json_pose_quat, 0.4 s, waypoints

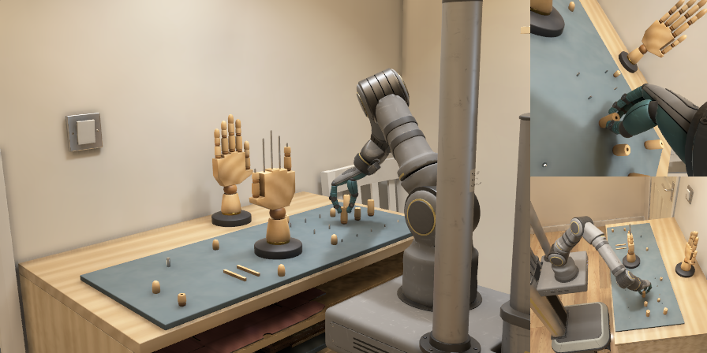R 487 -229 56, 0 0 -100, 93 38 0, 10, tips 13 27 104, 21 49 106, 5 51 105. Base. Camera -518 925 474, 73 -65 -21, -67 -75 -3
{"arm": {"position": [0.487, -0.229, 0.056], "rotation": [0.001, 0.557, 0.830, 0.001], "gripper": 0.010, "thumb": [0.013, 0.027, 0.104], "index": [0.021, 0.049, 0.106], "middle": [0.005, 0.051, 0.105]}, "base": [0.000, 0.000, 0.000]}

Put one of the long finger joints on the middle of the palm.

{"arm": {"position": [0.479, -0.160, 0.181], "rotation": [-0.001, 0.607, 0.794, -0.001], "gripper": 0.000, "thumb": [0.014, 0.037, 0.101], "index": [0.019, 0.043, 0.104], "middle": [0.005, 0.046, 0.103]}}
